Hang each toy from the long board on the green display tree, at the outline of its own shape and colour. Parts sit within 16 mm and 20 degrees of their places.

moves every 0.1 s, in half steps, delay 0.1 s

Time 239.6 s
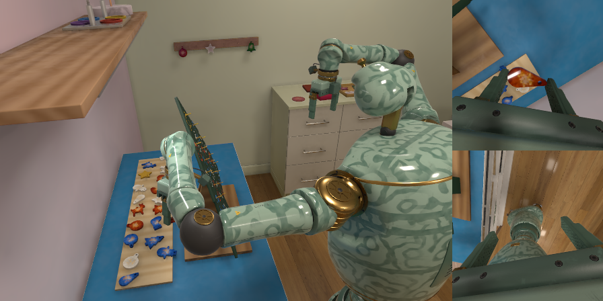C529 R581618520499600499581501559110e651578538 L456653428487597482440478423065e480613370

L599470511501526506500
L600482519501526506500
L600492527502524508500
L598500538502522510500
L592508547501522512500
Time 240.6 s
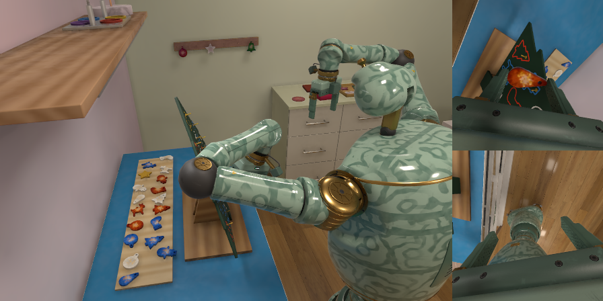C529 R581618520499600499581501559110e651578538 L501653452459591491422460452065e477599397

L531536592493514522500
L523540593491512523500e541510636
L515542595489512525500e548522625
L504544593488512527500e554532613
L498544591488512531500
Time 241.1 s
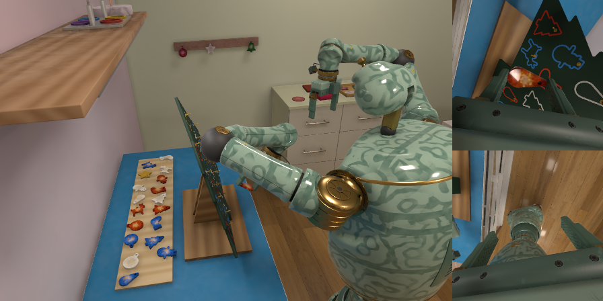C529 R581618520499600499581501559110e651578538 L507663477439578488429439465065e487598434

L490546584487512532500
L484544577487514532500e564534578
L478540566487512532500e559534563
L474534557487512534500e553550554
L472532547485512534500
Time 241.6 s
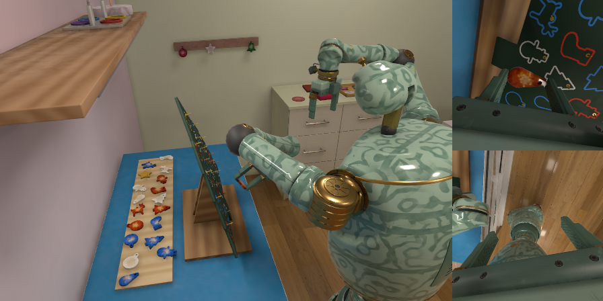C529 R581618520499600499581501559110e651578538 L502674498418555486447417481065e504608457

L470528539485510534500
L468522530487510532500
L472516521488510527500
L482510510491506516500
hold
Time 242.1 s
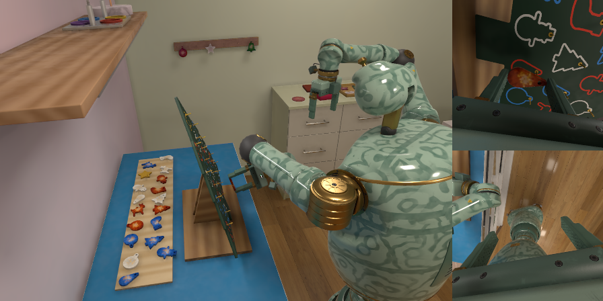C529 R581618520499600499581502559110e651578538 L495680506405529487471404496065e514621465

hold
hold
hold
L485502499
L473506498
L470506496
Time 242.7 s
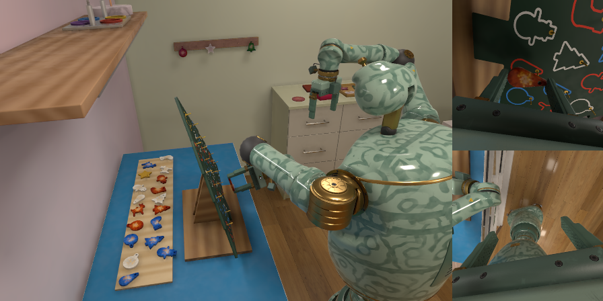C529 R581618520499600499581502559110e651578538 L493681506405528488472404497065e513622465

L476506495
L479506497e480516486
L479506497e483518487
L481504496e488512490
L489502498e492508493
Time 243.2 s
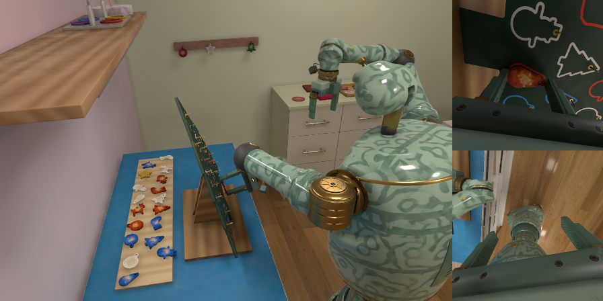C529 R581618520499600499581502559110e651578538 L486683506405528487472404497065e508626461

hold
L500500498
hold
hold
L502500500500500500510
L502500500500500500507
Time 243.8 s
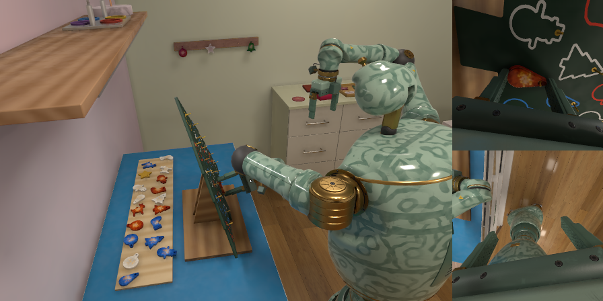C529 R581618520499600499581502559110e651578538 L484683505405528488472404497065e507627460

hold
hold
L502498500
L517492502
L535484502
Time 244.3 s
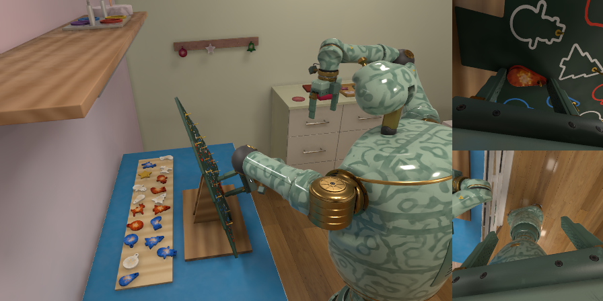C529 R581618520499600499581502559110e651578538 L485684505405528488472404497072e507627461

L554468492501502494500
L562452476499506486490
L548438457498508482500
L528432443498508480500
L514428433496506480500
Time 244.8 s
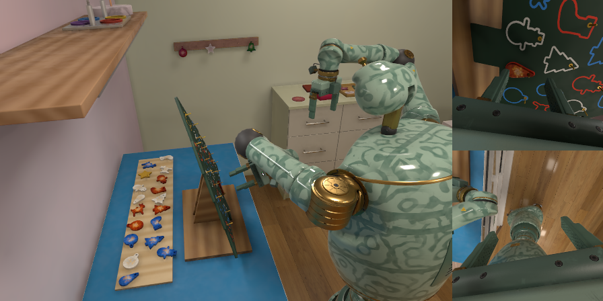C529 R581618520499600499581502559110e651578538 L497674501407536492464407499062e509612462

L510426426496506480500
L505424423496506482500
L502424424496506482500
L495426423498508482500
L489428421498508482500
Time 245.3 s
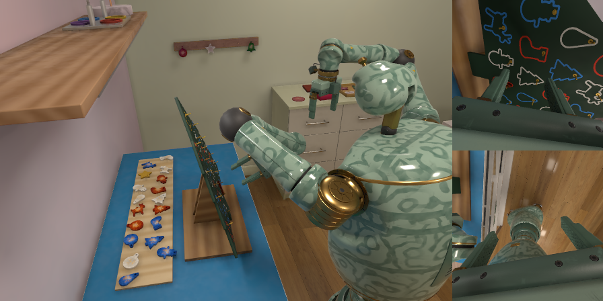C529 R581618520499600499581502559110e651578538 L500654482414552498448414505062e499589444

L482432418496506480500e460452376
L474436420494508481500e460472365
L464444420493508479500
L450452421493510479500e461524343
L436464426493510477500
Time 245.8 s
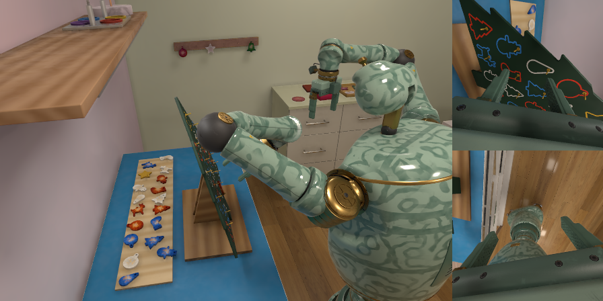C529 R581618520498600499581502559110e651578538 L494637461425566502434426513062e486580410

L427474430491512477500
L419492440489514478500
L411508450487514478500
L405526462485514479500
L406540472484514481500
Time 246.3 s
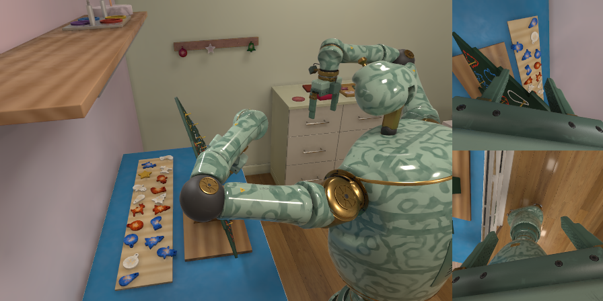C529 R581618519498600499581502559110e651578538 L474633444442581504422443528062e480600375

L408552483484514485500
L410560491485516487500
L413568497483516487500
L418570500483516489500
L420574501486516491500
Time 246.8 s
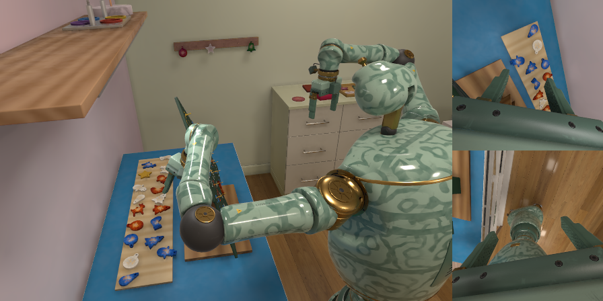C529 R581618519499600499581502559110e651578538 L450647440456590497420462546062e480611371

L422576501486514491500
L424578500486514493500
L426580500486516493500
L428580498488516492500
L429582495489514494500
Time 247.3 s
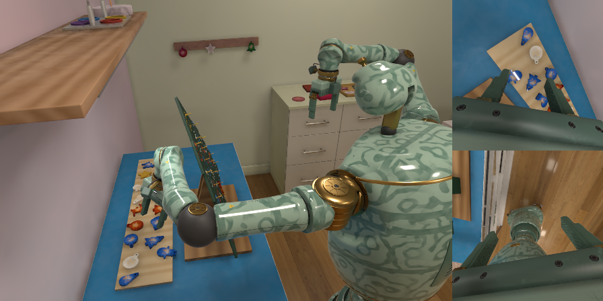C529 R581618520499600499581502559110e651578538 L429668441465593489424478562062e477617379

L431584495489514494500
L433584494488516492500
L441580495488516492500
L452574494488516492500
L464560494489514494500
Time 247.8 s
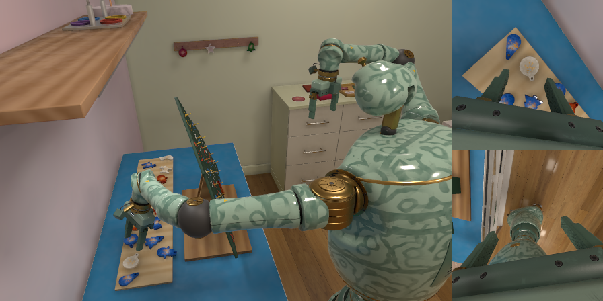C529 R581618520499600499581502559110e651578538 L412690440471594483432492573062e475626395

L474544495491510496500
L487522497496506499500
hold
L500500498
L500500498
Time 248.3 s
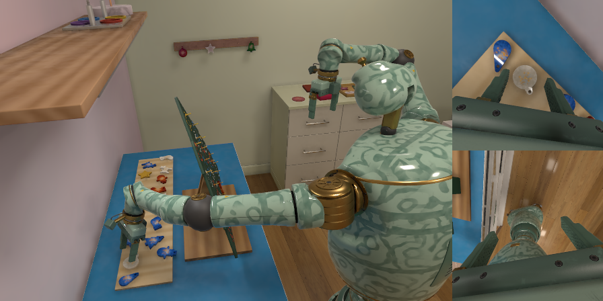C529 R581618520499600499581502559110e651578538 L406700439473594479438500578062e476632406

hold
hold
hold
L502524498
L503550497
L504548499
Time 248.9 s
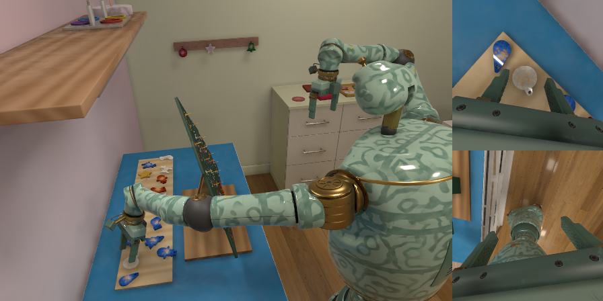C529 R581618519499600499581502559110e651578538 L406702439473594479438500578062e476633407

L502532500
L500518500
L500508502500500500460
L500502500500500500460
L502502498500500500460
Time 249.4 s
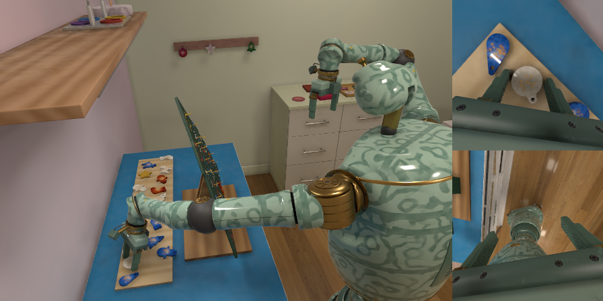C529 R581618520499600499581502559110e651578538 L406711439473594479438500578051e477638411

L502502498500500500490
L502502498500500500490
L500502498500500500490
hold
hold
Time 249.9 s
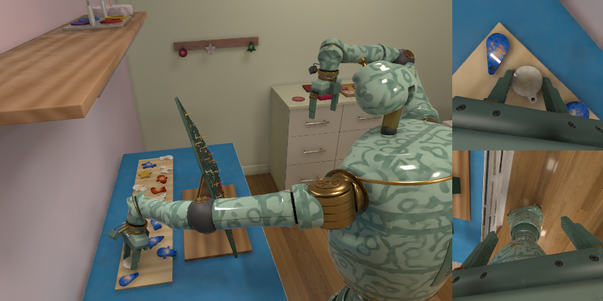C529 R581618520499600499581502559110e651578538 L406711439473594479438499578051e477638410

hold
L502488498
L502468498500498500500
L510436500505490503500e488456456
L525414501510480508500e485442434
L541412499512474510500e491446424
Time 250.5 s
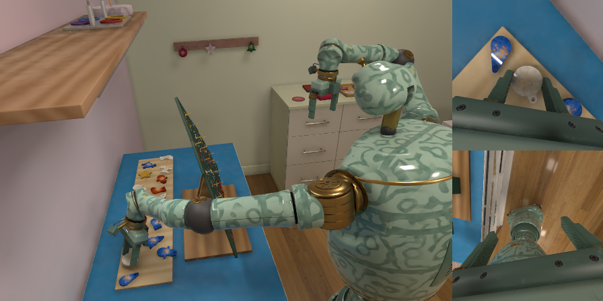C529 R581618520499600499581502559110e651578538 L407704439472594480436497577051e476633405

L551416499514472509500e496454427
L559418499514474507500
L566418500514474507500
L567416499514474507500
L569416497512476508500
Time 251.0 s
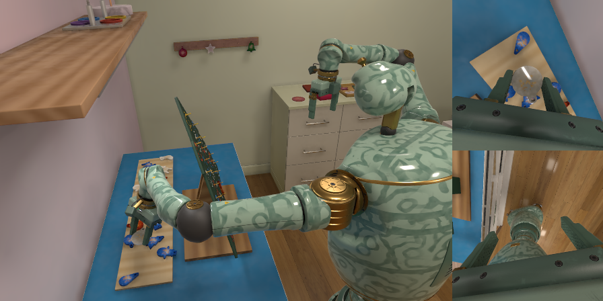C529 R581618520499600499581502559110e651578538 L421681439468593485421482558051e475621385

L571420497512476508500
L573420498512476508500
L575422496512476508500
L576424493512476510500
L579426495514476509500
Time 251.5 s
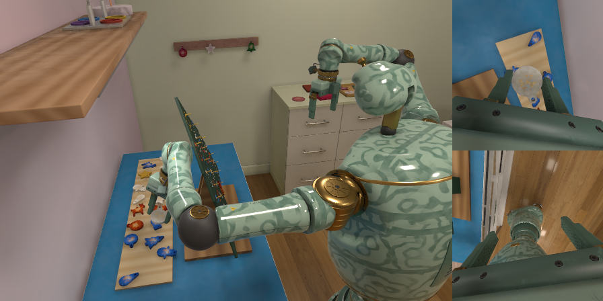C529 R581618520499600499581502559110e651578538 L438661438463592489413470539051e478615374

L579428495514476509500
L581430496515474511500
L582432500515472513500
L583436506517472513500
L581442513517472513500e507436521
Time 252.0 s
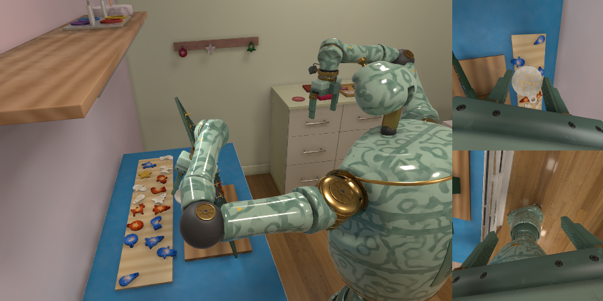C529 R581618519499600499581501559110e651578538 L461640437454589493411455510051e480608371

L575450524518472515500
L571458533518472516500
L563470543518472516500
L553478556520472516500
L546486570520472516500
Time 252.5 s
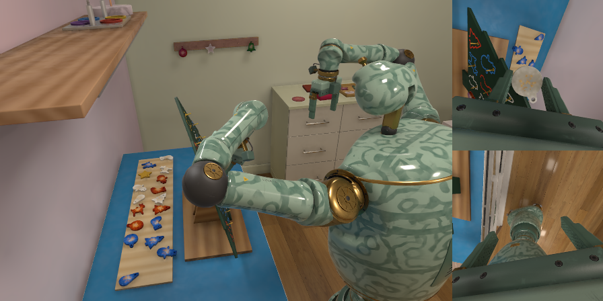C529 R581618519499600499581501559110e651578538 L480628444443582495420443479051e483589382

L538494580520472516500
L528502590518474516500e529458612
L522508598518474516500
L514514601520474514500
L508516603518476515500
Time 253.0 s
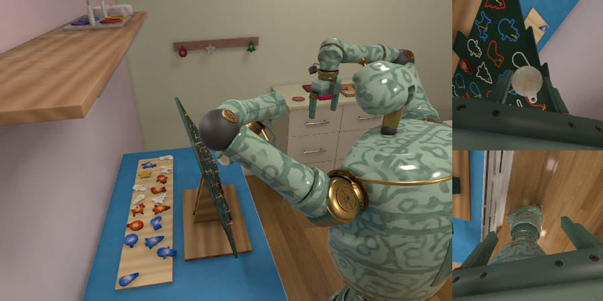C529 R581618520499600499581501559110e651578538 L490627467432573491439438450051e491574410

L502520602518478515500
L498524603518478515500e539524604
L494526602515478513500e538536598
L490528601515478513500e542546597
L485528600516476515500e545556592
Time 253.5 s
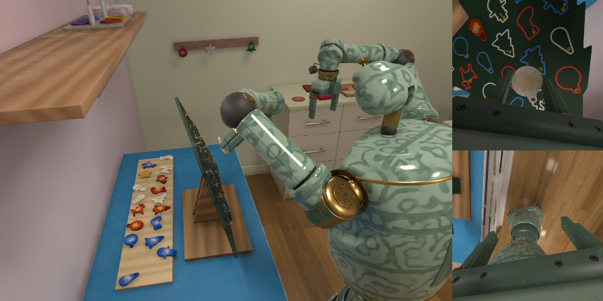C529 R581618520499600499581501559110e651578538 L490633494426566485461441430051e503577439

L480528597518476516500e550562587
L474528588518476516500
L472526576516476515500
L474522557514480515500
L478516538513484513500
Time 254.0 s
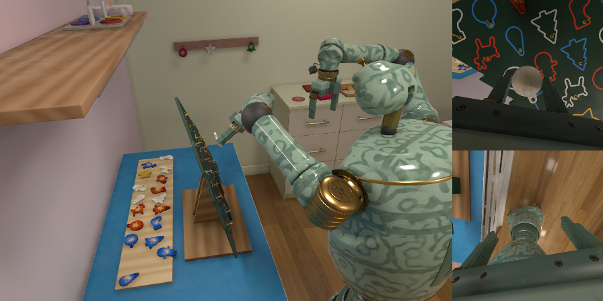C529 R581618520499600499581501559110e651578538 L484641519423559475488448415051e517594462

L485508518508490508500
hold
hold
hold
hold
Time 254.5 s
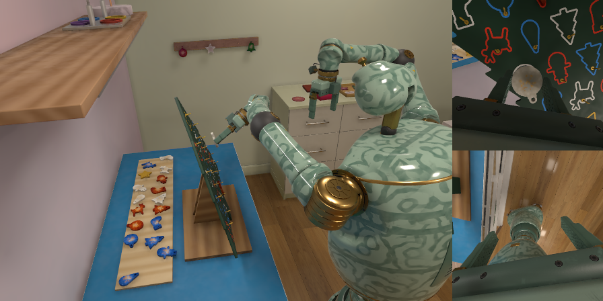C529 R581618520499600499581502559110e651578538 L481643524421555472498453412051e523603467

L493500497
L485504495
L481506496
L481504496
L481504496
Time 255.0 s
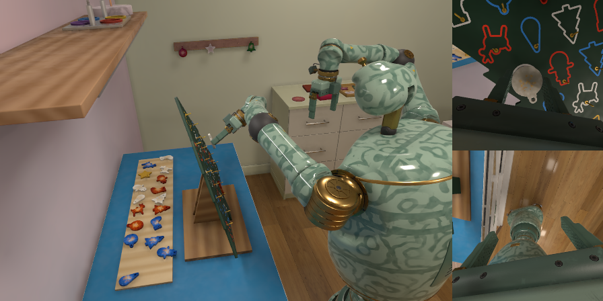C529 R581618520499600499581502559110e651578538 L478644523421555472498453412051e521603467

L481506496
L479506497
L477506497
L483504498
L491502498
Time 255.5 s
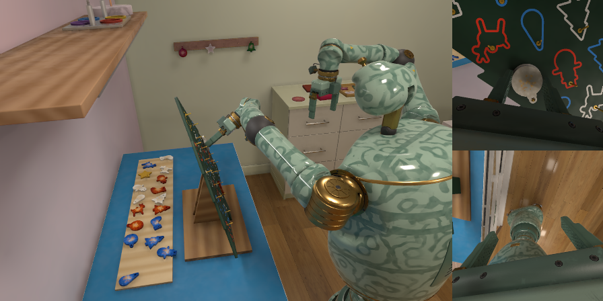C529 R581618520499600499581502559110e651578538 L472646523422555472498453412051e519605466

hold
L500500498
hold
hold
L500498500500500500510
L502498500500500500507
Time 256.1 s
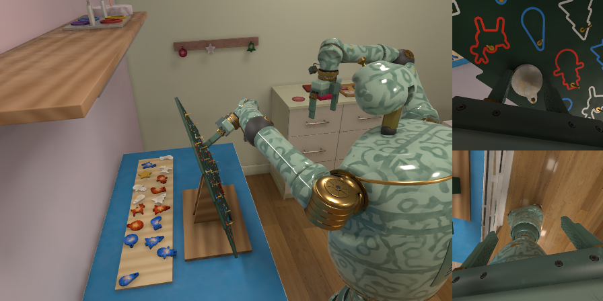C529 R581618520499600499581502559110e651578538 L471646522421555472498453412051e518606466

hold
hold
L502498500
L516492500
L535486500500502498500
L555472488501504494500
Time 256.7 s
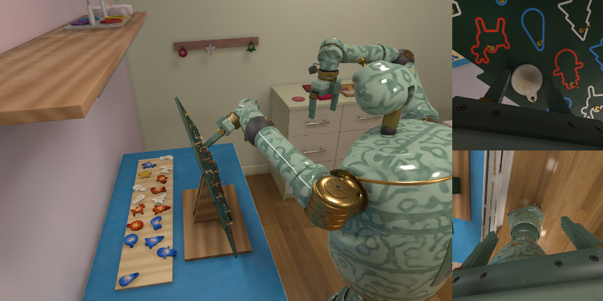C529 R581618520499600499581502559110e651578538 L473646523421555472498453412058e519605466

L560458466502508489484
L544452441501510485500
L523450421500512484500e442418423
L513448411503510485500e440424407
L507448404503510485500
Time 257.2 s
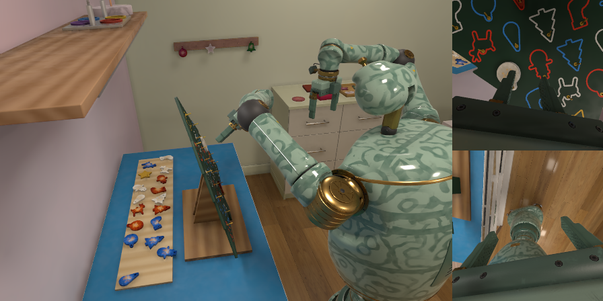C529 R581618520499600499581502559110e651578538 L485635512425563480486454412042e510587454

L503448403501510485500
L499448404501510485500
L494452401501510485500
L490456400501510485500e460482386
L484460401501510485500e459498382
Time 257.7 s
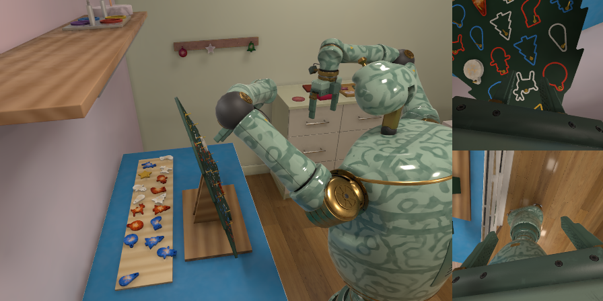C529 R581618520499600499581502559110e651578538 L485622486431572490471459413042e498572425

L476464401503512485500e463512377
L466470401502514483500e462532373
L454480406502516483500
L442496415504518481500
L432512423504520481500
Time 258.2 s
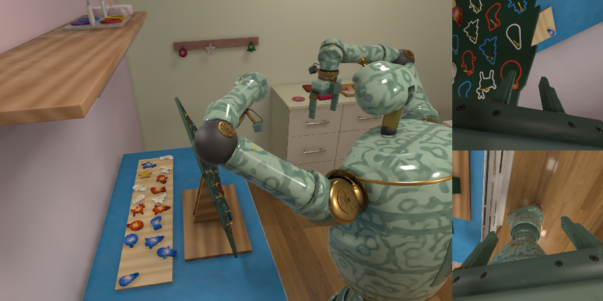C529 R581618520499600499581502559110e651578538 L477613461441581500454467418042e487578392

L421530440504518483500
L415546459505516485500
L418560479505516487500
L421568493503516487500
L426576506504514489500
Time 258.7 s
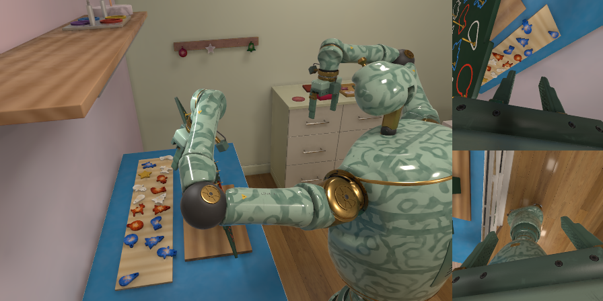C529 R581618519499600499581502559110e651578538 L457623447457589513436480426042e481601372

L431580519504512491500
L437584528505510493500
L445586537505510495500
L452588541505510495500
L457590546503510495500
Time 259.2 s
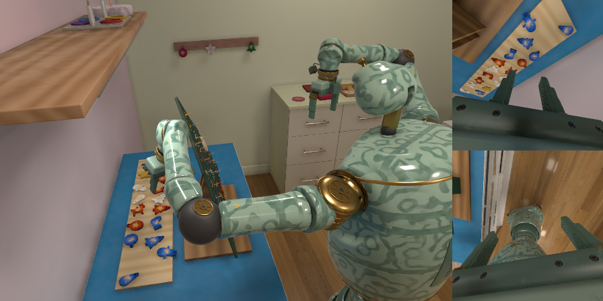C529 R581618520499600499581502559110e651578538 L438645452468592520426489433042e479610374

L462592551503508495500
L467592554503508495500
L471592556503508497500e489524560
L475590555503508497500e492524563
L478590556505508497500e494532567
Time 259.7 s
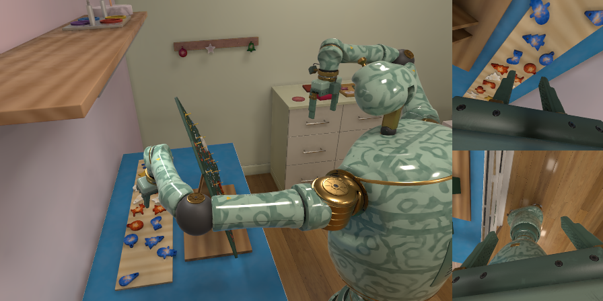C529 R581618520499600499581502559110e651578538 L428670466475594524421494440042e475616388

L480592558503510497500
L483588553503510495500
L488580548503508497500
L494564536503506497500
L497546525502506498500
